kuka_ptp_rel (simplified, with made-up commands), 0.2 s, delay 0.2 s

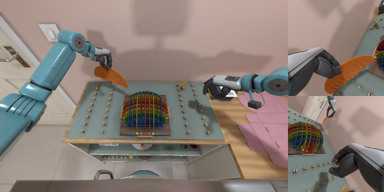R joints 75 80 -86 116 84 -33 -4, 449 -298 215, 11 9 -99, 77 63 14, 20, tips 15 30 124, 21 64 125, 4 64 125. L joints 59 25 -35 76 48 -73 0, 628 195 225, 2 -3 -100, -90 44 -3, 0, tips 15 -40 124, 21 -52 125, 4 -53 125. Torso joints 376. Base. Head 0 52. Camera 121 0 626, 62 0 -79, 0 -100 0

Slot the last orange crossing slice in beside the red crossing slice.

R: GRIP(19.7)
L: PTP_REL {A1 -0.77, A2 0.02, A3 -0.09, A4 3.75, A5 4.34, A6 -1.45, A7 -4.51}
